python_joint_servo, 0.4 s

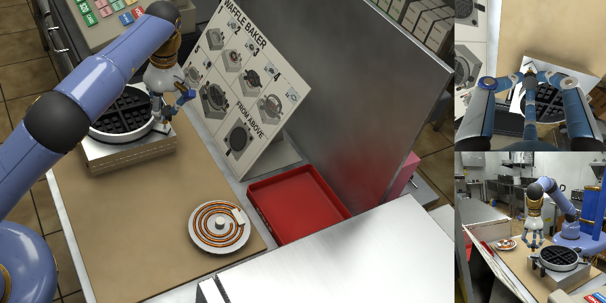R joints 9 43 56 67 -34 86 -125, 565 190 147, 0 0 -100, -97 24 0, 24, tips 0 -20 146, 18 9 146, -17 10 146. Torso joints 480. Base. Camera 256 -578 938, 37 56 -74, 88 -46 8
arm.servo_j([0.153, 0.752, 0.972, 1.173, -0.601, 1.500, -2.181])
arm.gripper.move(0.024)
arm.move_thumb(0.000, -0.020, 0.146)
arm.move_index(0.018, 0.009, 0.146)
arm.move_middle(-0.017, 0.010, 0.146)
torso.move(0.480)
base.move(0.000, 0.000, 0.000)

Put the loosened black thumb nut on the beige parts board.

arm.servo_j([0.173, 0.727, 0.812, 1.176, -0.508, 1.436, -1.454])
arm.gripper.move(0.008)
arm.move_thumb(0.000, -0.003, 0.137)
arm.move_index(-0.005, -0.003, 0.132)
arm.move_middle(0.004, -0.002, 0.133)
